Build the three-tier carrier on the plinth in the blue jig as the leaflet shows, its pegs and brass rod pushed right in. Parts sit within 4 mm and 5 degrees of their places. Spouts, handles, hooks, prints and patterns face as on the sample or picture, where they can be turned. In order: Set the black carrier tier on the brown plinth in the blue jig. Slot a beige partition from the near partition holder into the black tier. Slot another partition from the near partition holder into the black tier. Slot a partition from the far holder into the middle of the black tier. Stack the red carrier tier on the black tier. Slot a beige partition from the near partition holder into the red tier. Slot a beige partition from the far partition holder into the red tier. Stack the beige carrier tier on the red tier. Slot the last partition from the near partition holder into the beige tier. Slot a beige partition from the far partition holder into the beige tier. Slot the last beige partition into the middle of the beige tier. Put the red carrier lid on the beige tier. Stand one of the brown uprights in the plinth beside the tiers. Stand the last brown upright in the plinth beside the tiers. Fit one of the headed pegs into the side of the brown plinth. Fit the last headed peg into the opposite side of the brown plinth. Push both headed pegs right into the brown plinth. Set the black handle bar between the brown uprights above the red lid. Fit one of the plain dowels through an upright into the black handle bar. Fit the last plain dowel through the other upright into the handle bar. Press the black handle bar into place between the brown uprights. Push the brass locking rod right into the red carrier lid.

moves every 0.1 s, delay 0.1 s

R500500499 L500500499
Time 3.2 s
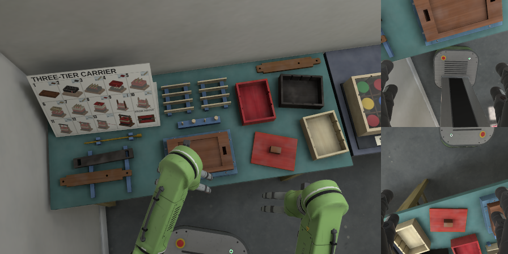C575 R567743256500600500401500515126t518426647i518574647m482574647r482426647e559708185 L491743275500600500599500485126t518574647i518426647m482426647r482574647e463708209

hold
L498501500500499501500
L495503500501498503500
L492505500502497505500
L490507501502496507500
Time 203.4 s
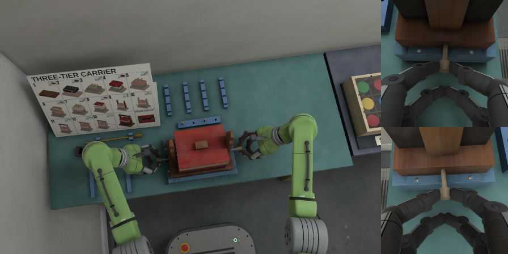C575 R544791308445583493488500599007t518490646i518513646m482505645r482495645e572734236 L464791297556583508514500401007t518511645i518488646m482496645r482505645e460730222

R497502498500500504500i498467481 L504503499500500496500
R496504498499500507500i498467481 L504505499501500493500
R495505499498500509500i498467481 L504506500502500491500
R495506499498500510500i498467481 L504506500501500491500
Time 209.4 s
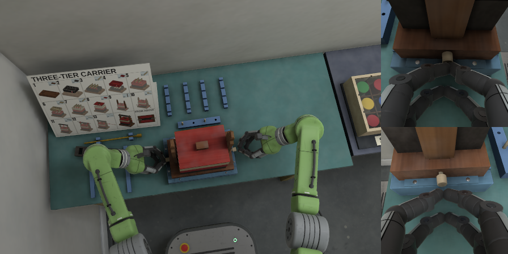C575 R544792309433574492489500599000t518492646i518506645m482506647r482494646e575734239 L468794298567573509513500401000t518509646i518500641m482495646r482505646e459732223

Rt500503499
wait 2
R502502499 L505501500
R501503499500499501500r500503498 L498500499
R500503499 L491500498t501475486
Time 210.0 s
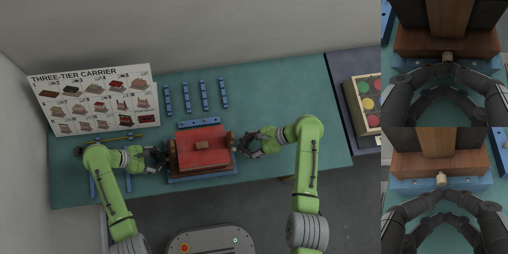C575 R544793309433574492489500599000t518492647i518506645m482506646r482494646e575734238 L468793298568573509513500401000t518509646i518500642m482495646r482504646e459732224

Rm500497498 L486500497
Ri500498499 L488499497i500526484
Rm500497498 L494499498
hold
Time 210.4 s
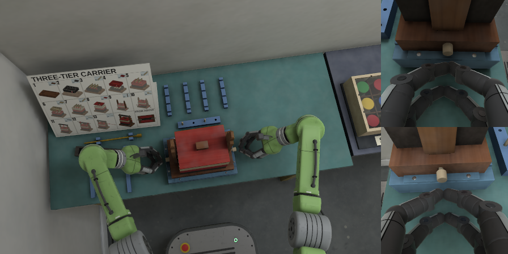C575 R545794309433573492488500599000t518492647i518505645m482506646r482493646e575735239 L465794297567573509513500401000t518509647i518500643m482495646r482504646e457732225

R501499499
hold
hold
L501499500t500481490i500518490m500525485r500475485
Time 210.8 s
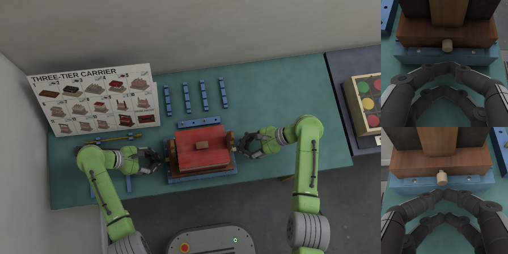C575 R544793309433574492488500599000t518492647i518505645m482507646r482494646e575735239 L464793297567573509514500401000t518509647i518500643m482495646r482504646e457732224

R501499500 L501499501t500488494i500508496m500516492r500485492
Lt500496498i500498501m500505498r500495498
Lt500497498i500497501m500504498r500497498
R500500499 Li500498501m500504498
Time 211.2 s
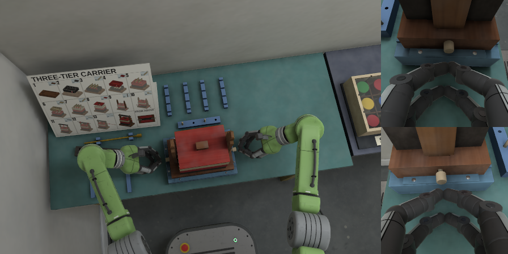C575 R544793309433573492488500599000t518492647i518505645m482507646r482494646e575735239 L464793298567573509514500401000t518509647i518498644m482494646r482505646e457732225

hold
R498499499
R495499498 Lt500497499m500504498r500496498
R492500497
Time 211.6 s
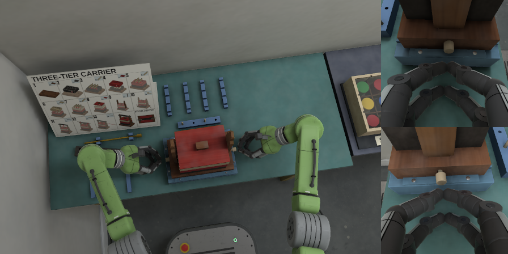C575 R544793309433573492488500599000t518492647i518505645m482507646r482494646e575735239 L464793298567573509514500401000t518509646i518496644m482494646r482506646e457732225

R490500497
R489500497
R487501497t501511494i500487493m500485492r500515492
R485501497t501519490i500476486m500474484r500526484
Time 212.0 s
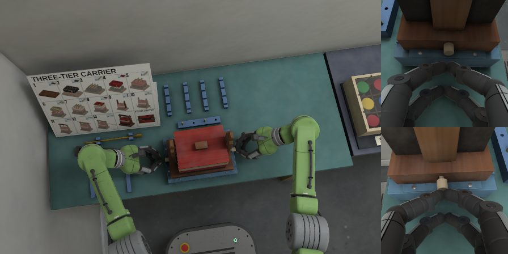C575 R541794308433574492488500599000t517493646i518506645m482506646r482494646e574735238 L465793298567574509513500401000t518509647i518496644m482494646r482506646e457732225

R483501497t501522487i500471481m500469479r500531479
R482500496i500471483m500468480r500532480
Rm500468480 Li500501500
Rm500467480r500532480 L496500498
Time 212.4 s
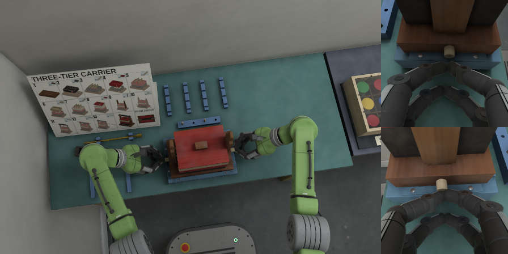C575 R540794308433573492488500599000t516496645i518505643m482505645r482495645e573735237 L465793298567574509513500401000t518509647i518496644m482494646r482506646e457732225

hold
Ri500471483r500533479 Lm500503498
R489499497 Lr500497498
R493499498m500467478
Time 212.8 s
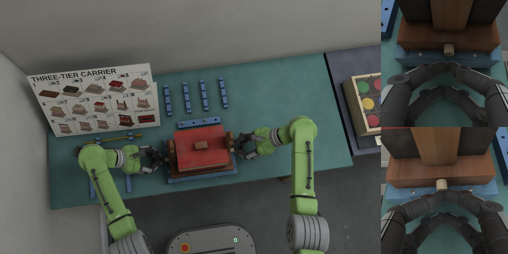C575 R539794308433573492488500599000t516496644i518505643m482504646r482495646e573735237 L465793298567574509514500401000t518509647i518496645m482493646r482506646e457732225

R499499499t502521488m500466478r500534478
R505498500
R510498501i500471483m500467479r500533479
R514499501m500466478r500534478
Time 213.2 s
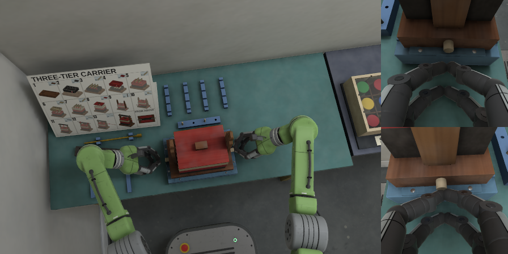C575 R540794308433573492488500599000t517495645i518505644m482505646r482495646e573735238 L463793297567573510514500401000t518509647i518496645m482493646r482506645e457732225

R513499501t501520489i500473485m500470481r500531481
R507499500t501522488i500471482m500467478r500533478
Rt501522487
hold
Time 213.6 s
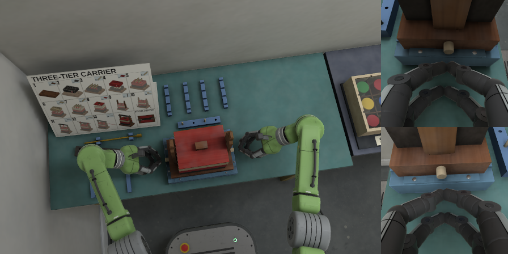C575 R545794309433573492488500599000t518495646i518504645m482505646r482495646e575735239 L464793298567573509514500401000t518509647i518496645m482493646r482507645e457732225

hold
Lt500497499
Rt500517490i500477486m500473483r500527483
Rt500510494i500486493m500483490r500518490
Rt501503498i500497498m500493496r500507496 Li500502500
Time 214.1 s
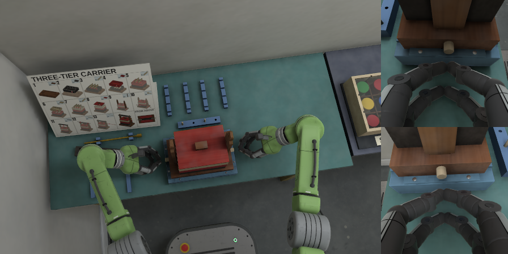C575 R545793309433574492488500599000t518495646i518504645m482505646r482495646e575735239 L464793298567573509514500401000t518509647i518496645m482493646r482507645e457732225

Rt501501499i500501500m500497498r500504498
Rt501501499r500504498
Rt500501499i500499500r500504498
L500499499
R504496499t500502499 L496496498
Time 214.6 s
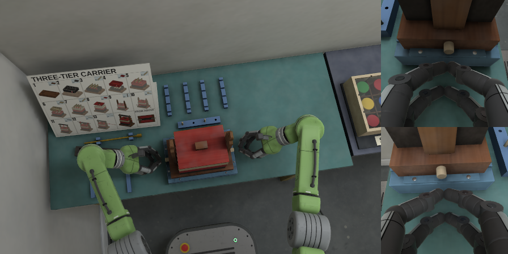C575 R545794309433573492488500599000t518493646i518506645m482506646r482494646e575735239 L464793298567573509514500401000t518509647i518496645m482493646r482507645e457732225

R508492500501499500500m500496498r500504498 L491492498
R510488504507493501500t500500499i500501500m500499499r500501499 L484488500500501505500t500502499i500496501m500498500r500503500
R509486507515484503500t500494500i500507501m500507500r500493500 L477487502500503512500t500514500i500482502m500483501r500517501
R506486510521477504500t500489500i500512501m500513500r500487500 L473487505500505518500t500518500i500472502m500472501r500528501
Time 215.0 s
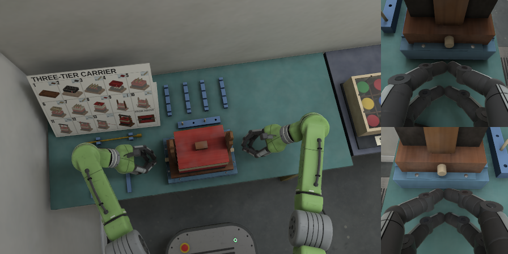C575 R548790310432573492481493598000t518492646i518507645m482507646r482493646e576733240 L459790298563577509512501401000t518511646i518494645m482492646r482508645e456730225

R503487513526472504500t500490501 L472488507499506523500t500521500i500474501m500474501r500525501
R502487514529470504500 L472489509499506525500i500484500m500484500
R501488512529470505500m500503500r500497500 L471490509499507525500m500494500r500506500
R500489511529469505500t500500501r500500501 L471493508499507525500m500499500r500501500
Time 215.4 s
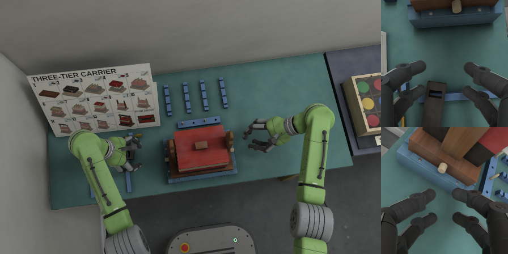C575 R549785316431572492446456572020t518482646i518518646m482519646r482481646e577734245 L445786301536593504503503400050t518533647i518467647m482465647r482534647e456727228

R498490511529469504500t500501500m500499500r500501500 L472496508499506525500
R496490511529470504500i500499500r500501500 L472502508500505520500m500501500r500499500
R494490511528470505500r500501500 L473508507500504515500t500499500i500501500
R490490513528469504500 L478512505500502508500
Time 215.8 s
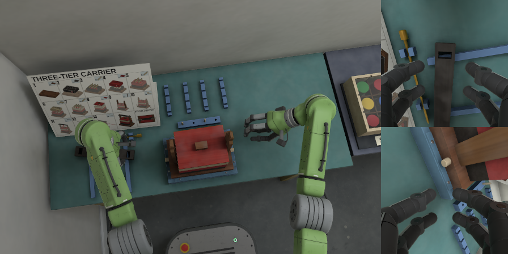C575 R548780321430571491428432517020t518482646i518518646m482518646r482482647e578735250 L432786305505600501494501400052t518534646i518466647m482465647r482535647e458728232

R486490516528469503500 L485512503500501503500m500501500r500499500
R481490517527469503500m500499500r500501500 L492508501
R478490517527469503500 Lm500501500r500499500
R477491515527470502500
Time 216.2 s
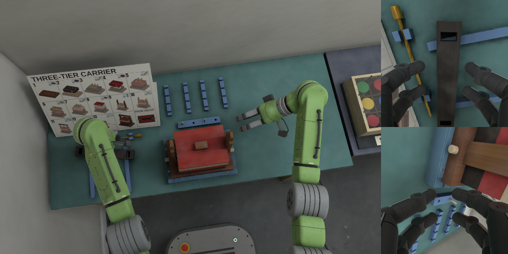C575 R541777328432572487438434457019t518482646i518517646m482518646r482482647e576735258 L426790307500600500492500400051t518533646i518467647m482466647r482534647e456730235

R476492514527470502500
R475493513527469503500
R476494512527469503500
R474496510527470504500
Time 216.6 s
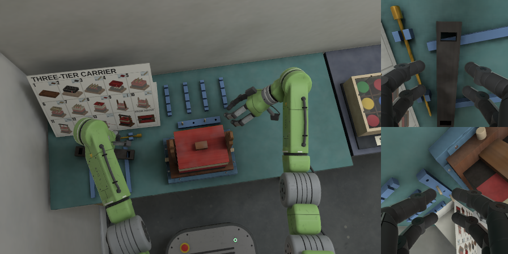C575 R531774335435575486472459413019t518482646i518517646m482517646r482483647e571734266 L426790306500600500492500400050t518533646i518467647m482466647r482533647e456730235

R471499507526471506500
R468504502521476510500
R466508498515481513500
R472508496510486511500
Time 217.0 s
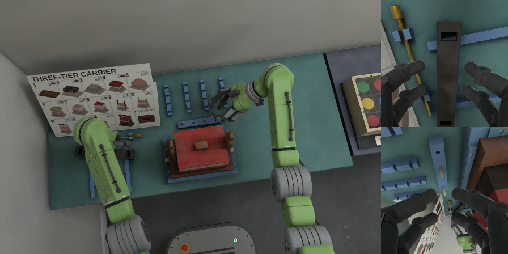C575 R517775338433572485512490401019t518482646i518517646m482517646r482483647e566735270 L426790306500600500492500400050t518533646i518467647m482466647r482533647e456730235

R481506496507491507500
R491503497504496504500
hold
hold
